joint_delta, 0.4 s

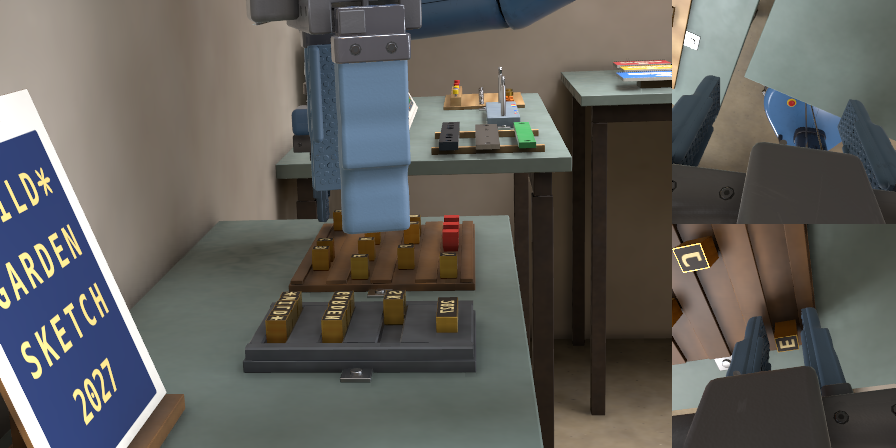R joints 37 19 65 0 -84 -112, 453 -492 855, 0 0 -100, 97 -26 -1, 28. L joints 6 22 93 0 -114 -6, 550 265 1028, 0 0 -100, 0 -100 0, 94. Torso joints 815. Base. Camera 630 780 1125, -13 -97 -22, -99 14 -5

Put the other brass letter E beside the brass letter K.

R500501496500503500472
